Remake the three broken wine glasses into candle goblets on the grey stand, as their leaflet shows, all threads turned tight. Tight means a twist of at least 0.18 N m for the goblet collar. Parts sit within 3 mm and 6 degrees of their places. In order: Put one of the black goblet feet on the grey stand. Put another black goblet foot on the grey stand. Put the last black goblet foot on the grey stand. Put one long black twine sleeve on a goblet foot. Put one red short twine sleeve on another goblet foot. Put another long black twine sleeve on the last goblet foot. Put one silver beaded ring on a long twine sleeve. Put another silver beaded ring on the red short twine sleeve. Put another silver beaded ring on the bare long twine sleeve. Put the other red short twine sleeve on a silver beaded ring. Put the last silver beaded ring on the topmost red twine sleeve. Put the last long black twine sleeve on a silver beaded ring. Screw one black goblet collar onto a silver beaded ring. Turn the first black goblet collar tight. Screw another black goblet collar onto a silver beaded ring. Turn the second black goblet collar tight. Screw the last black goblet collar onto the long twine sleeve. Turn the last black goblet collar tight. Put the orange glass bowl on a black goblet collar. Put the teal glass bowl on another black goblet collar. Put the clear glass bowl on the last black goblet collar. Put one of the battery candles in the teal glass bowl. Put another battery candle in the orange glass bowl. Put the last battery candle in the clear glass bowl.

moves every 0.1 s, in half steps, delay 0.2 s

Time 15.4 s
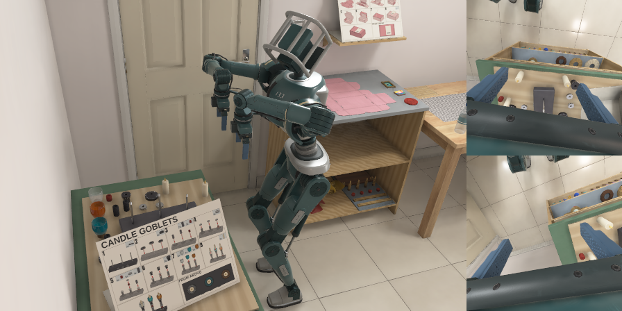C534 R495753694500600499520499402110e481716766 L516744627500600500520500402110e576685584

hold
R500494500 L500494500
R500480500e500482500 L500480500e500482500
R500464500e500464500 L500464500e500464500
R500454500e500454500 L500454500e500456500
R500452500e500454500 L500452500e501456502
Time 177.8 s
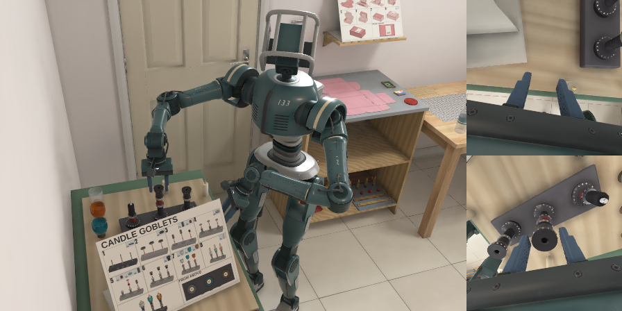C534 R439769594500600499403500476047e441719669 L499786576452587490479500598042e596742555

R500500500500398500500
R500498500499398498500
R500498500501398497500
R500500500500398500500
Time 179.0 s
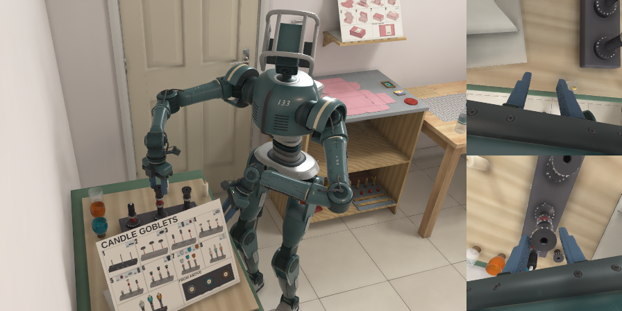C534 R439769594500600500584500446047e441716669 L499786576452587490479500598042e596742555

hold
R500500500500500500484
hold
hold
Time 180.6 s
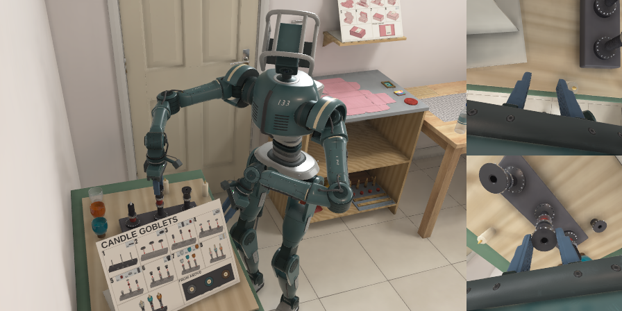C534 R439769594500600500470500405037e441718669 L499786576452587490479500598042e596742555

R500500500500602500500
R500500500501602502500
R500500500499602503500
R500500500499602503500
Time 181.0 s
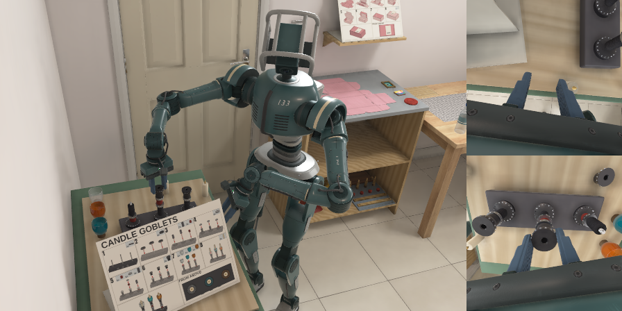C534 R439769594501600500416500445037e441718669 L499786576452587490479500598042e596742555

R500500500499602503500
R500500500499602503500
R500500500501602502500
R500500500501602502500
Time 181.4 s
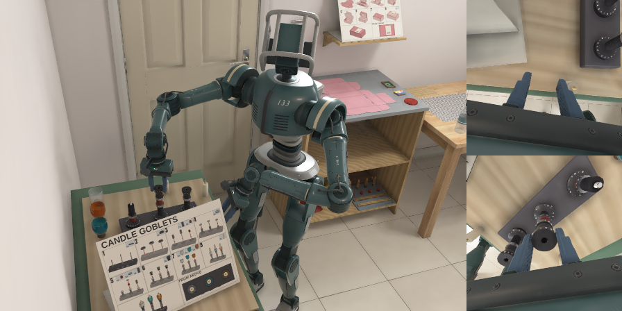C534 R439769594501600500402501520037e442719669 L499786576452587490479500598042e596742555

R500500500502604504500
R500500500502602504500
R500500500501602502500
R500500500501602502500
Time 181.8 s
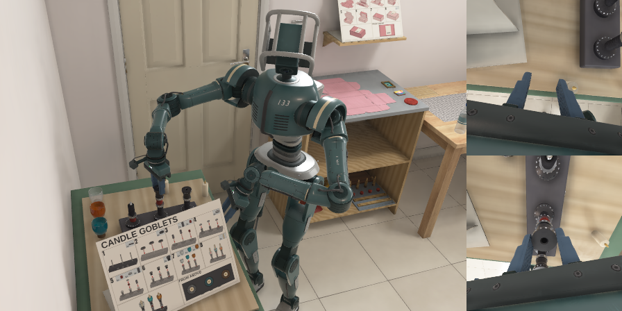C534 R439769594500600499444501583037e442720669 L499786576452587490479500598042e596742555

R500500500501602502500
R500500500503602501500
R500500500500602500500
R500500500500602500500
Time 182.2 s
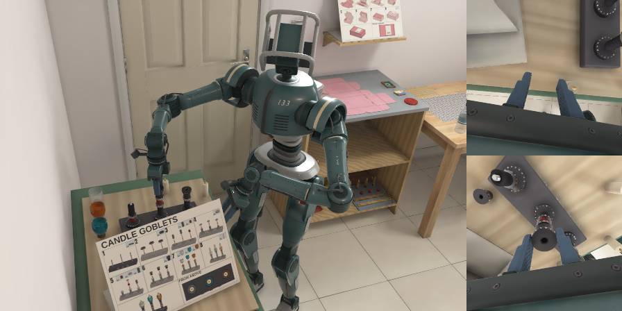C534 R439770594500600499518501598037e442721669 L499786576452587490479500598042e596742555

R500500500500602500500
R500500500500596500500
R500500500500558500500
R500500500500520500500
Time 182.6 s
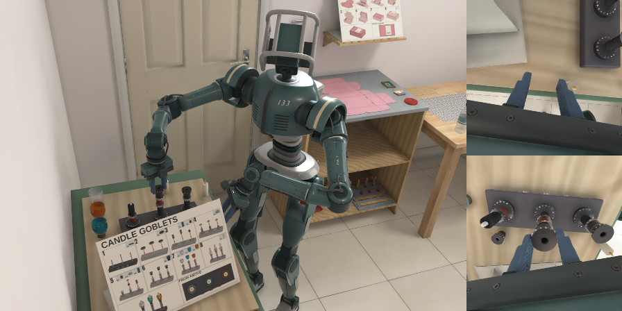C534 R439770594500600500586500551037e442723668 L499786576452587490479500598042e596742555

hold
hold
R500500500500500500510
hold
